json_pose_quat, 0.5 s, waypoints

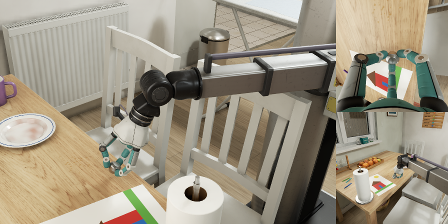R -317 -782 49, -19 -39 -90, 54 72 -43, 26, tips 0 -19 145, 19 11 146, -18 11 146. Camera 361 -1255 718, -61 60 -52, 68 74 4
{"arm": {"position": [-0.317, -0.782, 0.049], "rotation": [0.033, -0.301, -0.928, 0.219], "gripper": 0.026, "thumb": [0.000, -0.019, 0.145], "index": [0.019, 0.011, 0.146], "middle": [-0.018, 0.011, 0.146]}}

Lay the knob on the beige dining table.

{"arm": {"position": [-0.317, -0.782, 0.041], "rotation": [0.034, -0.300, -0.928, 0.219], "gripper": 0.010, "thumb": [0.000, -0.007, 0.139], "index": [-0.002, 0.002, 0.135], "middle": [0.003, 0.001, 0.134]}}
